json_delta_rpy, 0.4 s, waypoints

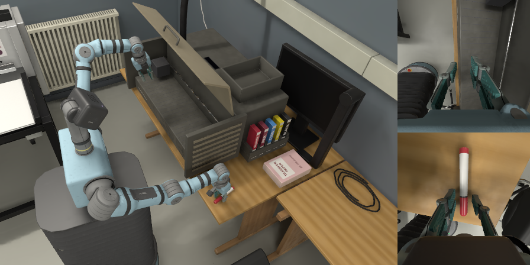R 570 -132 738, 13 5 -99, 34 -94 0, 36. L 397 504 1055, 22 17 -96, 96 12 24, 30. Camera 74 -864 2112, 29 62 -73, 92 -38 5

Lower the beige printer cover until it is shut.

{"right": {"position": {"x": 0.3, "y": -0.9, "z": 103.6}, "rotation": {"roll": 0.1, "pitch": -0.1, "yaw": -0.1}}, "left": {"position": {"x": 0.0, "y": 0.3, "z": 102.5}, "rotation": {"roll": -0.1, "pitch": 0.0, "yaw": 0.0}}}
